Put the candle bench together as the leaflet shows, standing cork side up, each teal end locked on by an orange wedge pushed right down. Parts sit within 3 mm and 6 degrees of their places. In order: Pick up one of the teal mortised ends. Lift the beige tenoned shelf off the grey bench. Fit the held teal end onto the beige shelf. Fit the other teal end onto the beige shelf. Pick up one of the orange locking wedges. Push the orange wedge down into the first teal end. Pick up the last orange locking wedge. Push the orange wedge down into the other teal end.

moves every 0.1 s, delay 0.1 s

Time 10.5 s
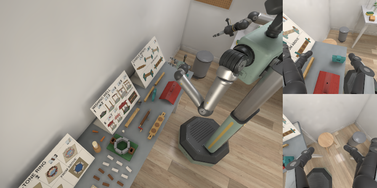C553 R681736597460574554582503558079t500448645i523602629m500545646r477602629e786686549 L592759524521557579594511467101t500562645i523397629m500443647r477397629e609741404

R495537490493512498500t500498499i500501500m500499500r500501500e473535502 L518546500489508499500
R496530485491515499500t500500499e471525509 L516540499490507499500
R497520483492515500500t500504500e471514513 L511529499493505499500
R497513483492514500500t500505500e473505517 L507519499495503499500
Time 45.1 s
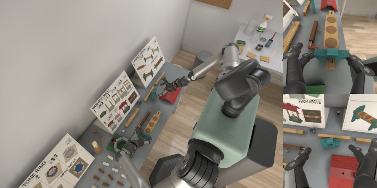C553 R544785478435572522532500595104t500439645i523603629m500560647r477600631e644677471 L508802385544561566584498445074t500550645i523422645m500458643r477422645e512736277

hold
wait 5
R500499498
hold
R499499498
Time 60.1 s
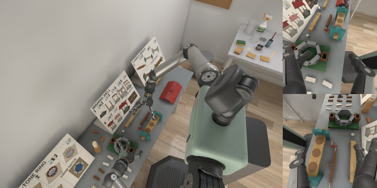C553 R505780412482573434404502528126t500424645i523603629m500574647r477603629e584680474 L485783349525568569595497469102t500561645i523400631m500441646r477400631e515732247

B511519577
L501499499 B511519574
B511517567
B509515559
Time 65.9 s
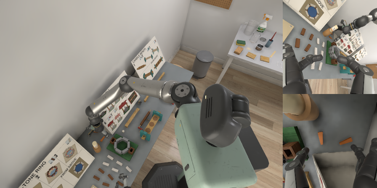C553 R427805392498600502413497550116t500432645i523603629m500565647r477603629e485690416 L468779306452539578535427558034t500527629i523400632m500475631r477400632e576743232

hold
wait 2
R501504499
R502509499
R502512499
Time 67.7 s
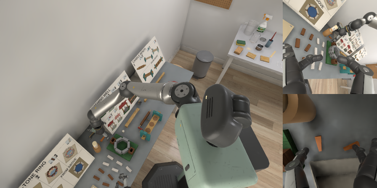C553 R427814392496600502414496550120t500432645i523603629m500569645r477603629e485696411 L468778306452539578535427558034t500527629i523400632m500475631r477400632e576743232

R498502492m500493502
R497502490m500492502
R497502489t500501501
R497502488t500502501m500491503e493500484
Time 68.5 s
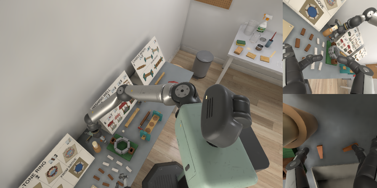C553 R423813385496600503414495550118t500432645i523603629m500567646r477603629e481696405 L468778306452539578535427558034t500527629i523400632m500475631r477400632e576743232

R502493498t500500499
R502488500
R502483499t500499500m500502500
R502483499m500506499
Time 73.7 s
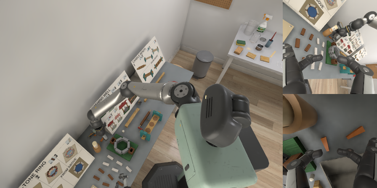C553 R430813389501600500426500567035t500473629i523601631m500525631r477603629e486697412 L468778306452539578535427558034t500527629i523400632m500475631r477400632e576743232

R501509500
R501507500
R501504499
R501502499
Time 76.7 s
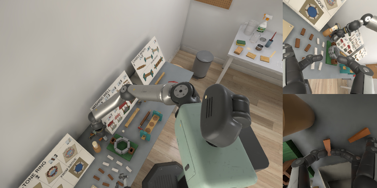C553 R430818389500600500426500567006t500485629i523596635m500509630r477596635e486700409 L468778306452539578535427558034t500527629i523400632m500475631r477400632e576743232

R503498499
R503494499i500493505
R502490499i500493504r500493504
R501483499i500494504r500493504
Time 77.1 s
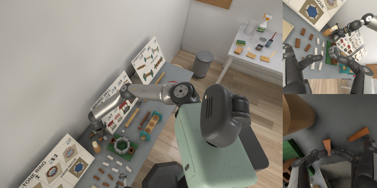C553 R430816389500600500426500567006t500485629i523591639m500509630r477591639e486700410 L468779306452539578535427558034t500527629i523400632m500475631r477400632e576743232

R501475499i500495503r500493504
R501468499i500495503r500493504
R501461499i500497501
R501454499e500477517
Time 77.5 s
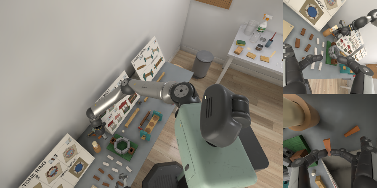C553 R430805388500600500426500567006t500485629i523584643m500509630r477583643e487695416 L468778306452539578535427558034t500527629i523400632m500475631r477400632e576743232

R501450499i500498501r500498501e500475516
R503451496500499500500i500496502e502477515
R505455491499496502500e503480514
R509465483499491504500
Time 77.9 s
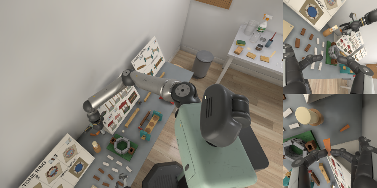C553 R431785388499600500425499566006t500485629i523581644m500509630r477580644e488685424 L468779306452539578535427558034t500527629i523400632m500475631r477400632e576743232

R513474474499486507500
R518485466498482510500
R521493459497479512500i500498500r500499500
R523498456498477513500 L501499499500501500500
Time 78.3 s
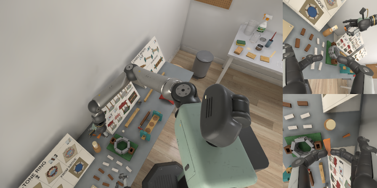C553 R436775375486599496413490548006t500485629i523579645m500508630r477580645e492680430 L468778306452539578535427558034t500527629i523400632m500475631r477400632e576743232

R523499455498476514500e505505504 L500500499500503500500
R523498454499476515500r500499500e503506501 L498500498500506500500
R523498455500477516500e501508497 L497500497500509501500
R523499454501477516500 L496499496500511501500
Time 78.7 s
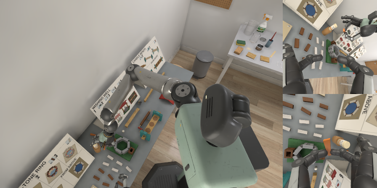C553 R444775356468594487406470514006t500485629i523577645m500508630r477578645e494683432 L467778306457539581539427556034t500527629i523400632m500475631r477400632e572743230

R522499456503478517500 L496500496500512500500
R523499455504479517500 L496500496500511500500
R523499454504479518500e495516485 L498500498500508500500
R521499458504480517500e494512485 L500499498500504500500
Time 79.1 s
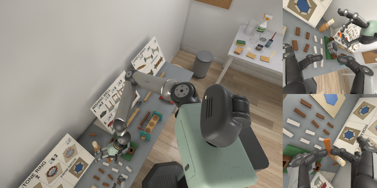C553 R453774335451585479417448482006t500485629i523577645m500508630r477578645e493689427 L465779305470539587548427549034t500527629i523400632m500475631r477400632e560742225

R519498464504482516500e492508485
R515499473503486513500e490503485 L501499500
R510499482502491509500e490499487
R505499489501494505500
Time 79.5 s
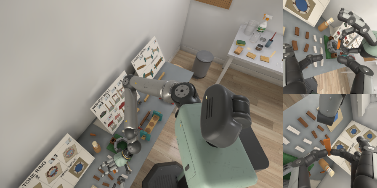C553 R459774321441575471436434461006t500485629i523577645m500508630r477578645e489693421 L465779304472539588549427548034t500527629i523400632m500475631r477400632e557741225

hold
R501499499
hold
hold
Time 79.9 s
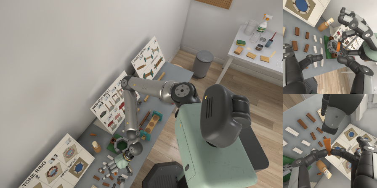C553 R460774319440574469439433458006t500485629i523577645m500508630r477578645e488692418 L465779305472539588548427548034t500527629i523400632m500475631r477400632e557741225

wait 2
B500499494
B499497485
B499494473
B498491463
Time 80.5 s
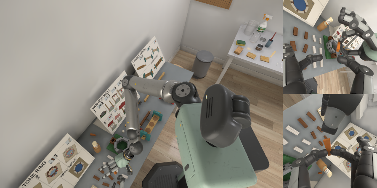C553 R460774321439574471438433459006t500485629i523577645m500508630r477578645e490692421 L465779307473539588549427547034t500527629i523400632m500475631r477400632e556741226

B497489452
B497488444
B497486436
B496485430
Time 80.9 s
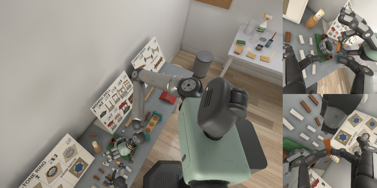C553 R463774342436574479433433468006t500485629i523577645m500508630r477578645e506692436 L466779327486539591555427540034t500527629i523400632m500475631r477400632e544741234

B495484426
B495483422
B496483422
B496483420
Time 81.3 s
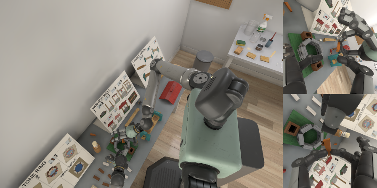C553 R473774373433574493428433484006t500485629i523577645m500508630r477578645e535692456 L472779358506539592563427527034t500527629i523400632m500475631r477400632e529741250

B496483423
B495484425
B496485430
B496486438
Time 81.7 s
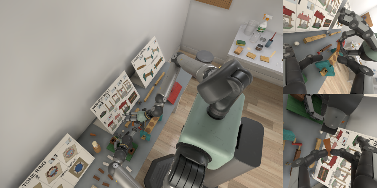C553 R491774403433574509426433501006t500485629i523577645m500508630r477578645e571692469 L487779389527539588567427512034t500527629i523400632m500475631r477400632e516741270

B497488446
B498490454
B499492464
B499495475
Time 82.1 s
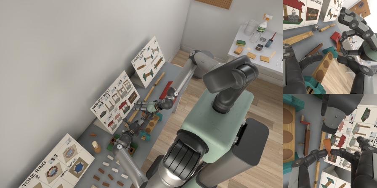C553 R508774422435574520427433513006t500485629i523577645m500508630r477578645e598692473 L502779408541539582568427500034t500527629i523400632m500475631r477400632e511741286

B499497486
hold
hold
hold
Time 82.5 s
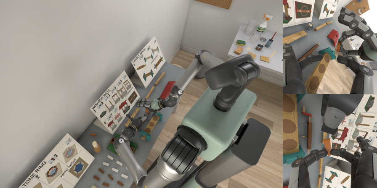C553 R514774427437574524428433517006t500485629i523577645m500508630r477578645e606692473 L507779413546539580568427497034t500527629i523400632m500475631r477400632e510741291

hold
hold
hold
L502497500504500500500t500497500i500497497m500503500r500497497
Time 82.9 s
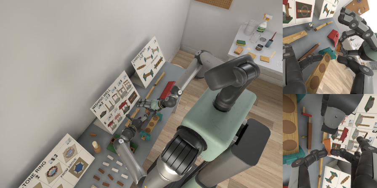C553 R513774426437574524428433517006t500485629i523577645m500508630r477578645e605692473 L506779413545539580568427497034t500527629i523400632m500475631r477400632e510741291

L503494501509500499500t500495500m500505500
L504491503514501499500t500495500m500505500
L505490506516501499500i500497497m500504500r500497497
L506493509513501499500t500497500
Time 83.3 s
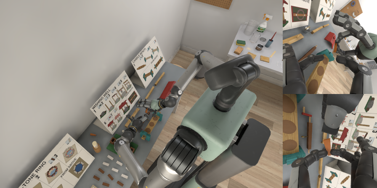C553 R513774426437574524428433517006t500485629i523577645m500508630r477578645e605692473 L507776414547529584567427487027t500523629i523401632m500479631r477401632e511741291

L507497512507500499500t500502500
L506499511503500500500t500499499i500498498m500505498r500498498
L506500508t500499500i500496497m500501500r500496497
L504500503t500498499m500503499
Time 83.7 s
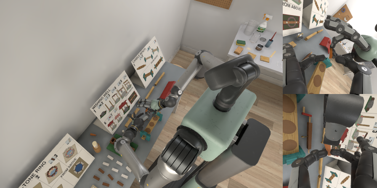C553 R513774427437574524428433517006t500485629i523577645m500508630r477578645e605692473 L510775418548517586566428478023t500522629i523401633m500482630r477401633e513743295

Lt500498500m500498501
hold
hold
hold
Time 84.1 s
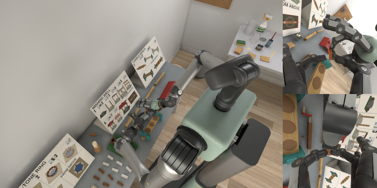C553 R513774426437574524428433517006t500485629i523577645m500508630r477578645e605692473 L511775419548517586566429478021t500520629i523398629m500482630r477398629e513743295

L502500501t500498500m500502500
L503500503t500495500m500505500
L503500503
L503500502t500496500m500505500
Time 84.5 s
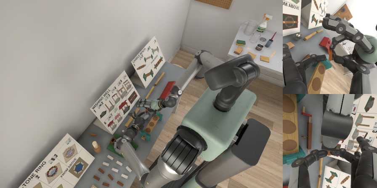C553 R513774426437574524428433517006t500485629i523577645m500508630r477578645e605692473 L511775420548517586566429478016t500518629i523397629m500484631r477397629e514743296

L503500501t500497500m500505500
L502500501t500497500m500505500
Lt500496500m500505500
Lt500496500m500505500
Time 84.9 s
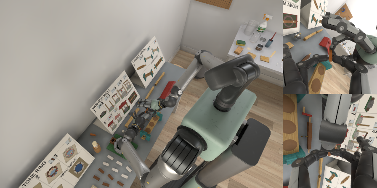C553 R513774426437574524428433517006t500485629i523577645m500508630r477578645e605692473 L512776421548517586566429478007t500514629i523397629m500490631r477397629e514743297

Lt500500499m500501500
Lt500499498i500502501m500504497r500502501
Rt500504498m500494497 Lt500496496i500505504m500509494r500505504
R501500499t500501499m500498499 Lt500491494i500506505m500514490r500506505
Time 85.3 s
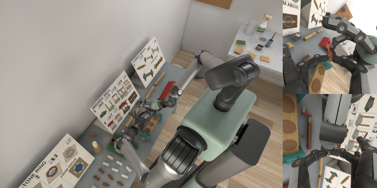C553 R513774426437574524428433517006t500485629i523577645m500508630r477578645e605692473 L512776421548517586566429478004t500514629i523399630m500492630r477399630e514743297

Rt500499500m500501500 L501500499t500489493i500506505m500517488r500506505
Li500506505r500506505
R501499500t500499500m500501500 Lt500489494i500507505m500518488r500507505
R503496499t500498500m500501500 Li500507504r500507504
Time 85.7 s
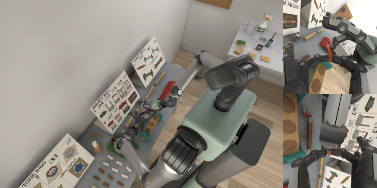C553 R514774426437574524428433517008t500484629i523577645m500510631r477578645e605692473 L512776421548517586566429478002t500512628i523406636m500492630r477406636e514743297

R505493498t500496500i500503499m500504500r500503499 L500499498i500507504r500507504
R509490497499500500500t500493500i500510495m500508500r500510495 L499498496i500507504r500507504
R513487497498501500500t500491501i500514493m500511500r500514492 L498497494i500507504r500507504
R518486500494504501500i500514492m500510500r500514492 L496497489501501502500i500507504r500507504
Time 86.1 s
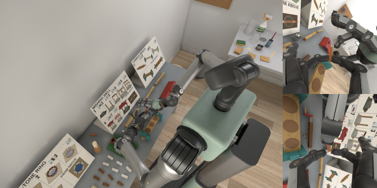C553 R516771426437574523428433518018t500480629i523583642m500515631r477584642e608692474 L512775420548517586566428478002t500512628i523414641m500492630r477414641e514743296

R521488505489506502500t500496500i500512492m500506500r500513491 L494498485502502505500i500507503r500506503
R523491511483509502500t500499500i500511492r500510492 L493498483503504510500
R523495516478512503500i500509493r500507494e545482503 L495498484505506516500
R525498520475514503500r500505496 L495500485508509522500
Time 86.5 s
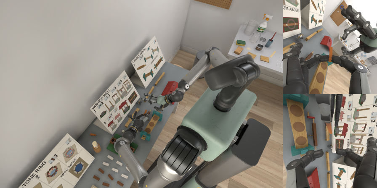C553 R525766429437576515433436538030t500475629i523599632m500523631r477599632e621688475 L509775414549520585573437472002t500512628i523422645m500492630r477421645e511742292

R524498522475514502500 L497501487510511527500
R524498523474514501500 L498501488511513529500
R524499522474514500500 L498501488511514529500
R524499522474514498500 L498501487511514529500
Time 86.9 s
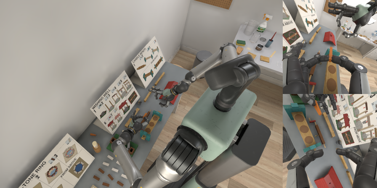C553 R536766438436577499447456573030t500475629i523602629m500523631r477603629e642679474 L507775409554528579584475451002t500512628i523423645m500492630r477421645e503738288

R523499521474514497500 L499501487512515528500
R521498519476513498500 L499502487512516528500
R518499516480511498500 L498501488513517527500
R514500512486507498500 L498501487513518527500
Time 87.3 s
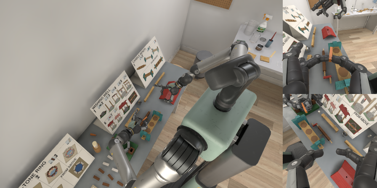C553 R546766447436575484463488592030t500475629i523602629m500523631r477603629e655672470 L507777404558537572571519433002t500512628i523423645m500492630r477421645e495733286

R509499507491505499500 L498502487513519526500
L498502488514519525500
R501499500 L498501487514520524500
R500499499500500500500 L498501487514521524500
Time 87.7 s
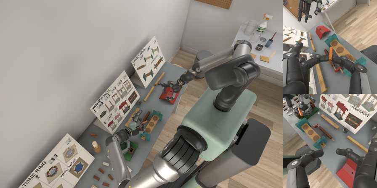C553 R549766450436574479469500595030t500475629i523602629m500523631r477603629e659670468 L506778399562546564536556425002t500512628i523423645m500492630r477421645e487728285

L498501487514522524500
L498502488514522522500
L499502488515523521500
L498502488515523520500
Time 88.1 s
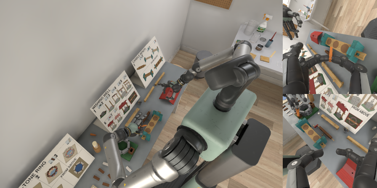C553 R549766450436574479469500595030t500475629i523602629m500523631r477603629e659670468 L504779394564555554490576436002t500512628i523423645m500492630r477421645e480722286

L498501488515524520500
L499501487515525519500
L499501487515525518500m500519486r500501500
L499501488516526517500
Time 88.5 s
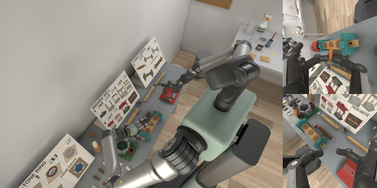C553 R549766450436574479469500595030t500475629i523602629m500523631r477603629e659670468 L503780389565562544449578465002t500512628i523423645m500492630r477421645e475718287

L498501488516526516500
L498502488515526515500
L499502488515527514500e487487509
L499503489515526513500e485484510
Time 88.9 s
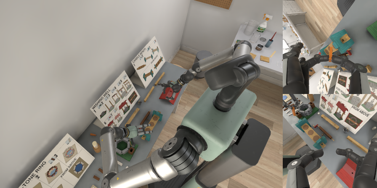C553 R549766450436574479469500595030t500475629i523602629m500523631r477603629e659670468 L503781384565568533426567508002t500512628i523423645m500492630r477422645e470713290

L499504490513524512500
L501507494510519509500
L502510497507514506500
L503512501504508503500
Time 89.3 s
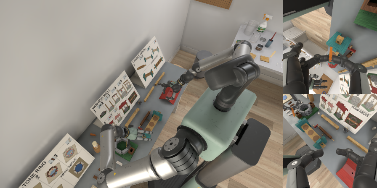C553 R549766450436574479469500595030t500475629i523602629m500523631r477603629e659670468 L502784380564573525425551543002t500512628i523423645m500492630r477422645e466709293

L503513502
L502510502500500501500
L502506501
L501503500
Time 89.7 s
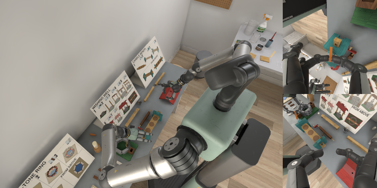C553 R549766450436574479469500595030t500475629i523602629m500523631r477603629e659670468 L503789381563574523427548548002t500512628i523423645m500492630r477422645e467710296

hold
hold
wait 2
L503503504500500501500
L505508508500499502500
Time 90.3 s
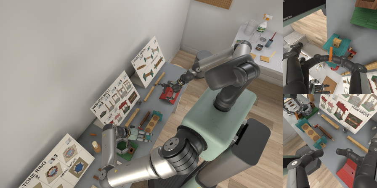C553 R549766450436574479469500595030t500475629i523602629m500523631r477603629e659670468 L503789382563574523426548548002t500512628i523423645m500492630r477422645e467711297

L505509509500499502500
L504508506
L502507503
L501506501
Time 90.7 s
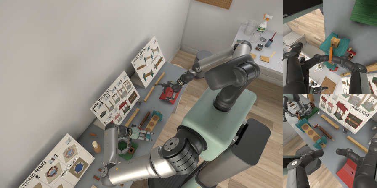C553 R549766450436574479469500595030t500475629i523602629m500523631r477603629e659670468 L505793385561575524425546547002t500512628i523423645m500492630r477422645e468713300

L501504500
L501503499
L500502499501500502500
L500501499502500504500
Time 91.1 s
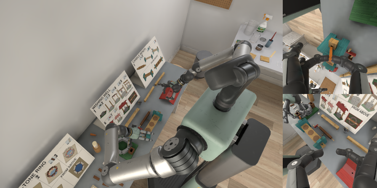C553 R549766450436574479469500595030t500475629i523602629m500523631r477603629e659670468 L505795386561575524425546547002t500512628i523423645m500492630r477422645e469714301

L501500498504501509500
L503499498506501513500
L505500497507500516500
L505500497507500517500
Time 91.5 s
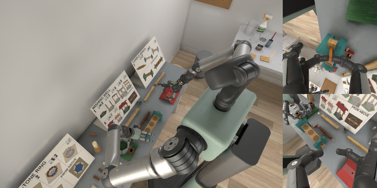C553 R549766450436574479469500595030t500475629i523602629m500523631r477603629e659670468 L505796386552581527421534550002t500512628i523423645m500492630r477422645e469713297

L506502497506501516500
L505503498504501514500
L504503499501500512500
L504503499499500510500
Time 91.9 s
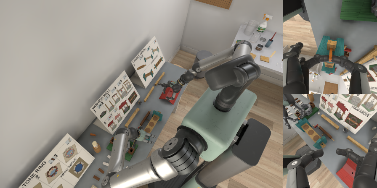C553 R549766449436574479469500595030t500475629i523602629m500523631r477603629e659670468 L507797385533588534416511553002t500512628i523423645m500492630r477422645e470714290

hold
L501500499500500502500
hold
hold
